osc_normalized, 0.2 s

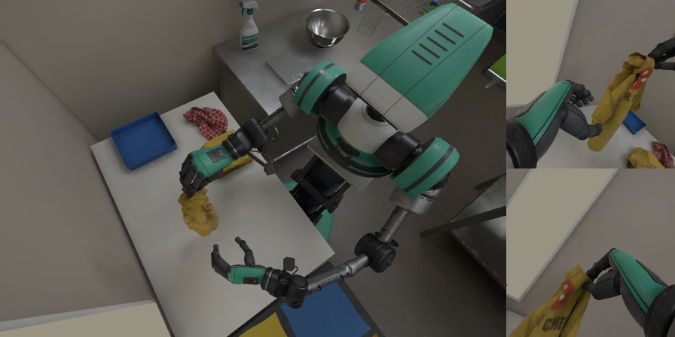R 578 -183 1317, 70 -8 -71, 71 -8 70, 0, tips 15 36 124, 21 50 126, 8 50 127, -13 47 122, -28 49 110. L 588 -38 1172, -22 -88 -42, -92 32 -21, 52, tips 15 -14 124, 21 -80 125, 4 -80 125, -13 -81 122, -28 -83 109. Base. Camera 636 65 1916, -33 -28 -90, -73 69 5

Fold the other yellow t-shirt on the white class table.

[0.047, 0.129, 0.002, 0.008, -0.005, 0.057, 0.99, 0.000, 0.000, 0.000, 0.000, 0.000, 0.000, 0.000, 0.000, 0.000, 0.000, 0.000, 0.000, 0.000, 0.000, 0.000, 0.010, 0.123, 0.003, 0.001, 0.001, 0.052, -0.08, 0.000, 0.000, 0.000, 0.000, 0.000, 0.000, 0.000, 0.000, 0.000, 0.000, 0.000, 0.000, 0.000, 0.000, 0.000, -0.009, 0.000, -0.057]
